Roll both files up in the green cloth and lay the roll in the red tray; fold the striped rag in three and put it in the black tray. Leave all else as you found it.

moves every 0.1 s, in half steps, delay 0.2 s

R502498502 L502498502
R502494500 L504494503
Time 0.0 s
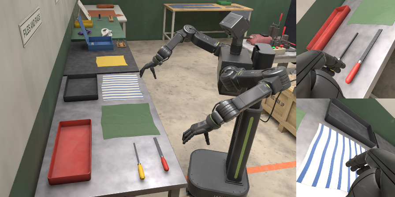C529 R504670629500600500403500523081t513490603i518589604m503590605r489590602l476588586e572610684 L554668459500600500597500477080t513510603i518411604m503410605r489410602l476412586e637607489

R504484501e498486498 L504484503e498486500
R504468501e498470498 L504468501e498470498
R504450503e500452500 L502450500e498454498
R504436503e500442498 L502436500e498444500
R502432502e500440498 L502430502e498440502
R502436500e500442498 L502434502e498442502
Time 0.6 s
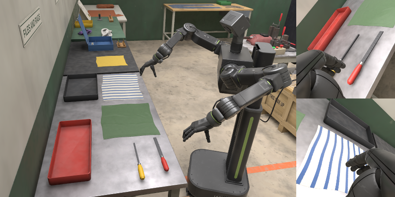C529 R504664629500600500403500523081t513490603i518589604m503590605r489590602l476588586e572603684 L554662459500600500597500477080t513510603i518411604m503410605r489410602l476412586e638600489

R502442500e498446498 L502440502e498446500
R502444500e498446498 L502444500e498446500
R502444502e498446498 L504444501e498446500
R504444503e500446498 L504444501e498446500
R504448503e498448498 L504446503e498450500
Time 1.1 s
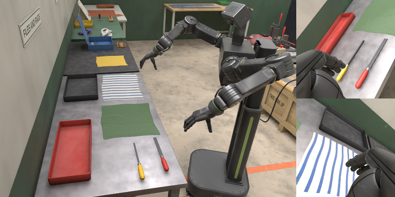C529 R504652629500600500403500523081t513490603i518589604m503590605r489590602l476588586e573592684 L554649459500600500597500477080t513510603i518411604m503410605r489410602l476412586e637588490

R504448503e498450498 L502448502e498450498
R502454502e496452497 L502454502e499452496
R502466500e496460497 L502466502e497460495
hold
hold
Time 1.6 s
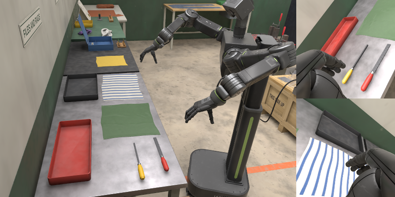C529 R504641630500600500403500523081t513490603i518589604m503590605r489590602l476588586e572581684 L554639459500600500597500477080t513510603i518411604m503410605r489410602l476412586e637577489

hold
hold
B501501502
B507506508
B516514517
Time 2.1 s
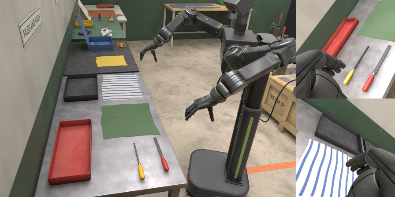C529 R504640629500600500403500523081t513490603i518589604m503590605r489590602l476588586e572580684 L554637459500600500597500477080t513510603i518411604m503410605r489410602l476412586e637576489

B525523528
B532531537
B538537544
B542541550
B545544554
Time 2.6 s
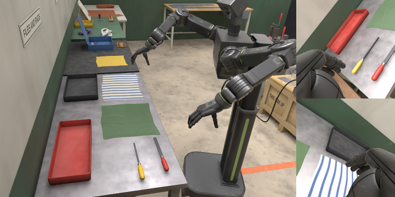C529 R488640608500600500401500513081t513490603i518589604m503590605r489590602l476588586e554580671 L554637443500600500599500487080t513510603i518411604m503410605r489410602l476412586e635576482

B546545555
B545544553
B543541550
B538537545
B532531538
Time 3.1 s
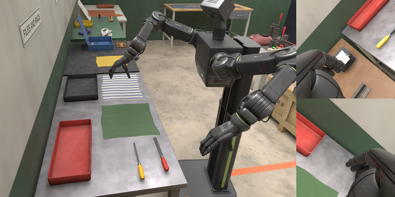C529 R460640552500600500400500491081t513490603i518589604m503590605r489590602l476588586e509580625 L560638406500600500600500509080t513510603i518411604m503410605r489410602l476412586e631576460

B525523528
B516515518
B507507508
hold
hold
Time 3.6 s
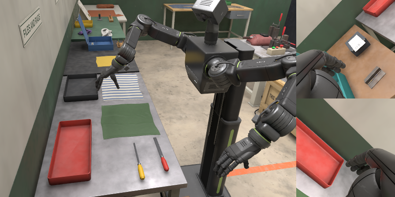C529 R452640526500600500402500482081t513490603i518589604m503590605r489590602l476588586e494580604 L566638390500600500598500518080t513510603i518411604m503410605r489410602l476412586e631576452

L502498502
hold
hold
hold
hold
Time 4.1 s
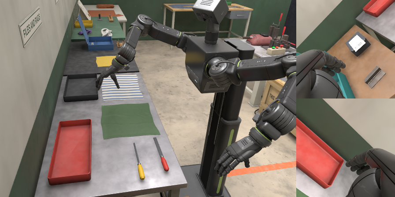C529 R452640527500600500402500482081t513490603i518589604m503590605r489590602l476588586e494580604 L566637390500600500598500518080t513510603i518411604m503410605r489410602l476412586e630576451

hold
hold
hold
hold
hold
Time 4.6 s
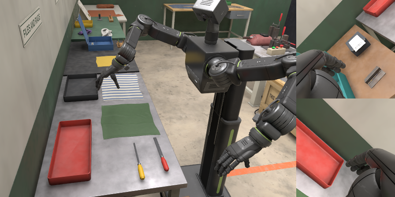C529 R452640527500600500402500482081t513490603i518589604m503590605r489590602l476588586e494580604 L566637391500600500598500518080t513510603i518411604m503410605r489410602l476412586e631576451

Lr500506501l500501500
Li501500500m501500500r500528499l501515506
Li502500500r501551479l504541500
Lm502500500r502546457l506552478
Lr500525460l504535462
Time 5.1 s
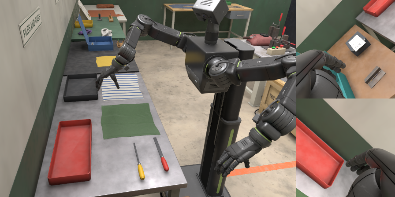C529 R452640527500600500402500482081t513490603i518589604m503590605r489590602l476588586e494580604 L566637391500600500598500518080t513510603i519411604m504410605r492442598l478432592e631576451

Lr501505476l502512468
Ll500500485
Lr500499497l500500495
Ll500499498
Rr500495501l500499500 Lr500500499l500500498
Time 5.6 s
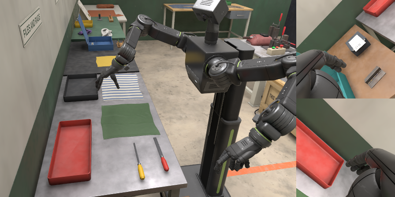C529 R452640527500600500402500482081t513490603i518589604m503590605r489590602l476588586e494580604 L566637391500600500598500518080t513511603i520411604m506411605r492467557l482467553e631576451

Ri501500500m501500500r500472498l501485506
Ri502500500m502500500r501448478l504459500
Rr502455460l506448478
Rr500477459l504465462
Rr501494479l502488468
Rr500499491l500501485
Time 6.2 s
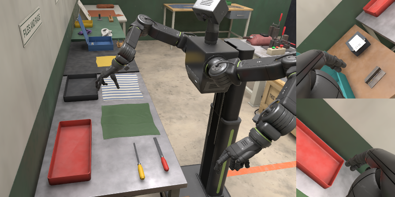C529 R452640527500600500402500482081t513490603i520589604m505590605r491535572l482536576e494580604 L566637391500600500598500518080t513511603i520411604m506411605r492467555l482467550e631576451

Rr501500496l500500495
R504500503498500500500l500500497
R509504497491504493500
R522510489479510480500e497508508
R538518476461520466500e496512515
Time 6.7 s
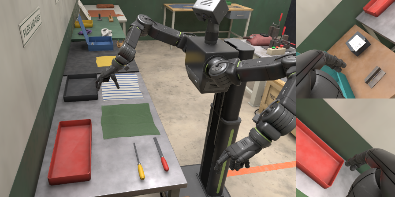C529 R452640527500600500402500482081t513489603i520589604m505590605r492534556l482533551e493580604 L566637391500600500598500518080t513511603i520411604m506411605r492467555l482467550e631576451

R557518462442532446500e492520523
R571512450423546425500e490528537
R576494443406562404500e489538547
R572466438395580382500e489544555
R553434444388598361500e492550564
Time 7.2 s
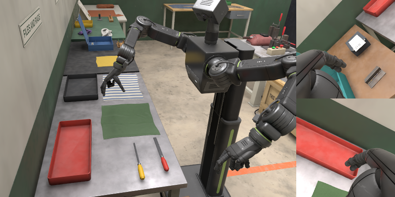C529 R463643518529588462405530497081t513489603i520589604m505590605r492534556l482533550e492584610 L566637391500600500598500518080t513511603i520411604m506411605r492467555l482467550e631576451

R519406458386614338500e495556570
R474390486385624318500e499560573
R426392523386630300500e504562578
R380414568386634286500
R351456612385634278500
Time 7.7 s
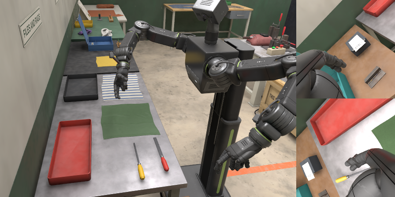C529 R470627506523502403470595495081t513489603i520589604m505590605r492534556l482533550e491592621 L566637391500600500598500518080t513511603i520411604m506411605r492467555l482467550e631576451

R345510652385634278500
R358564680384632283500e527566583
R390612697387632294500e533558576
R432642700392634309500e536550570
R478660695404634327500e540544569
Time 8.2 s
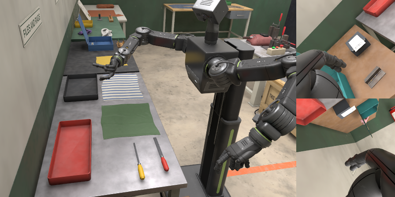C529 R436622533407504464536509407081t513489603i520589604m505590605r492534556l482533550e496607641 L566637391500600500598500518080t513511603i520411604m506411605r492467555l482467550e631576451

R518660681417632347500e539538561
R547650663434626368500e537532550
R565628638449616389500e532522541
R571602612464600409500
R568576585477580430500
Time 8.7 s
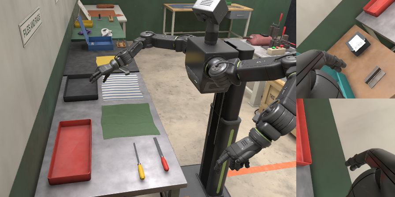C529 R435656572457590504428469438081t513489603i520589604m505590605r492534556l482533550e504615654 L566637391500600500598500518080t513511603i520411604m506411605r492467555l482467550e631576451

R553550561485556451500
R535528536492534470500
R517512519498516486500
hold
hold
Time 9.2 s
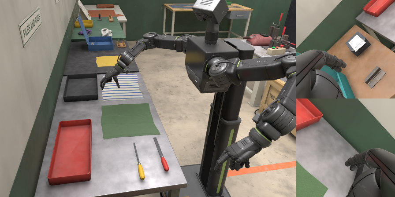C529 R447669586497600500402497481081t513489603i520589604m505590605r492534556l482533550e507617657 L566637391500600500598500518080t513511603i520411604m506411605r492467555l482467550e630576451

hold
hold
hold
hold
R504498503
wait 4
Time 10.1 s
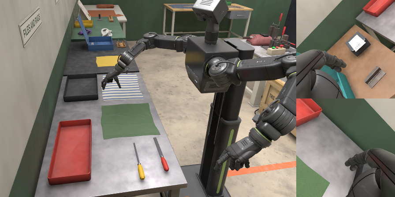C529 R448670587500600500401500483081t513489603i520589604m505590605r492534556l482533550e507617657 L566637391500600500598500518080t513511603i520411604m506411605r492467555l482467550e630576451

L491500505499502504500
L464508511498506512500e495508491
L419516524496510526500e489516482
L372526539494514540500e480524471
L335530557492512551500e472536461
L314534578493506556500e465546454
L309540598498496554500e457556449
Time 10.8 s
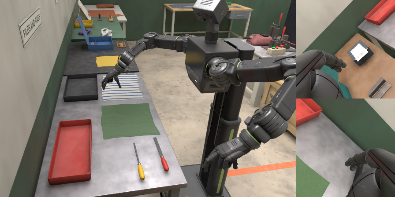C529 R448670587500600500401500483081t513489603i520589604m505590605r492534556l482533550e507617657 L551640395485599498598515511080t513511603i520411604m506411605r492467555l482467550e627580447

L322548616501486545500e448564445
L348564632506478527500e442566446
L386580648510476504500e437568450
L430596661511478480500e434566455
L473602670510486459500e435562462
